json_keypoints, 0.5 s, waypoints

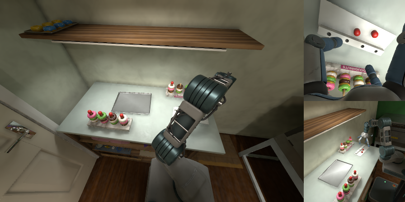R 522 -91 131, 16 8 -98, 43 89 14, 82, tips 0 -48 158, 124 0 138, 0 53 157, -124 0 138. Base. Camera 17 174 707, 66 9 -75, 14 -99 0
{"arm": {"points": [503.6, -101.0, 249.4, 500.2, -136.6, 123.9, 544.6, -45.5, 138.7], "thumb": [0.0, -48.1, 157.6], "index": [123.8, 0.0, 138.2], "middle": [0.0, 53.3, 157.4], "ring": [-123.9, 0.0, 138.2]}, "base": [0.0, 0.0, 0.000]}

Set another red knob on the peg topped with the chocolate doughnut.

{"arm": {"points": [492.0, -95.7, 210.0, 495.0, -116.8, 86.3, 520.6, -48.9, 97.1], "thumb": [0.0, -34.2, 156.6], "index": [122.8, 0.0, 139.2], "middle": [0.0, 38.5, 156.5], "ring": [-124.0, 0.0, 137.8]}}
